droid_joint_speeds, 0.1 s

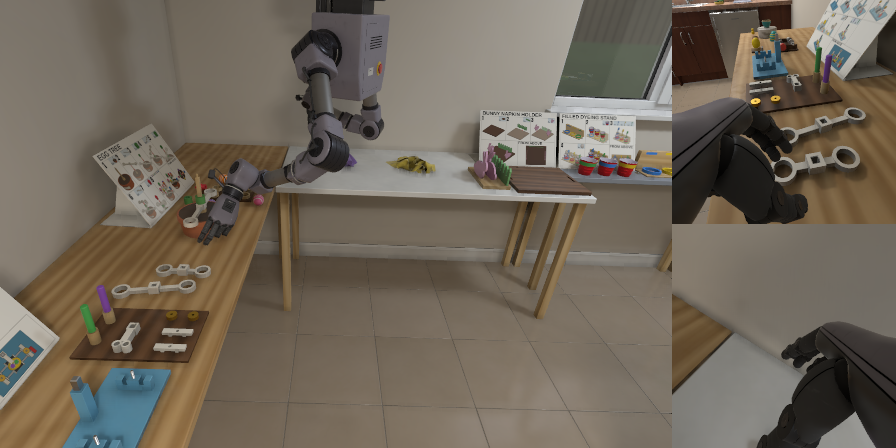R joints -13 10 125 -27 -92 67, 358 -406 207, 11 -4 -99, 39 -92 8, 96, tips 15 -12 123, 26 105 124, 5 106 125, -16 106 122, -40 102 103. L joints -42 39 109 -16 -77 160, 225 575 105, 46 25 -85, 49 -87 1, 46, tips 15 -16 124, 23 -77 126, 5 -77 125, -11 -40 66, -27 -38 59. Torso joints 622. Base. Camera -533 1385 733, 33 -81 -48, -92 -40 4

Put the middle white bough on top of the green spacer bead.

[0.01, -0.03, 0.00, -0.02, 0.01, -0.01, 0.00, 0.000, 0.000, 0.000, 0.000, 0.000, 0.000, 0.000, 0.000, 0.000, 0.000, 0.000, 0.000, 0.000, 0.000, 0.000, 0.07, 0.38, -0.64, 0.37, 0.52, 0.25, 0.52, 0.000, 0.000, 0.000, 0.000, 0.000, 0.000, 0.000, 0.000, 0.000, 0.000, 0.000, 0.000, 0.000, 0.000, 0.000, 0.000, 0.000, 0.000, 0.00]
